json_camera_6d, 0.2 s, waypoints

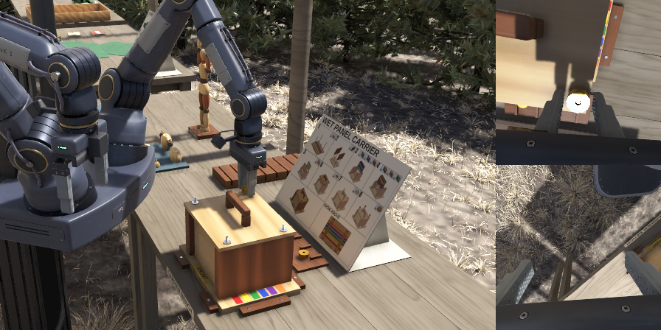R -292 47 1074, -3 91 41, 27 -39 88, 110. L -3 57 1525, -2 91 41, -48 -37 79, 34. Base. Camera 1629, 2 -91 -41
{"right": {"position": [-0.292, 0.047, 1.074], "rotation": [-0.962, -0.133, 0.238, 0.271, -0.387, 0.881], "gripper": 0.110}, "left": {"position": [-0.003, 0.057, 1.525], "rotation": [-0.875, 0.180, -0.450, -0.484, -0.367, 0.794], "gripper": 0.034}, "base": [0.000, 0.000, 0.000]}

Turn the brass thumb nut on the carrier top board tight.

{"right": {"position": [-0.292, 0.047, 1.074], "rotation": [-0.962, -0.133, 0.238, 0.271, -0.387, 0.881], "gripper": 0.110}, "left": {"position": [-0.003, 0.057, 1.525], "rotation": [-0.506, 0.341, -0.792, -0.862, -0.226, 0.454], "gripper": 0.034}, "base": [0.000, 0.000, 0.000]}
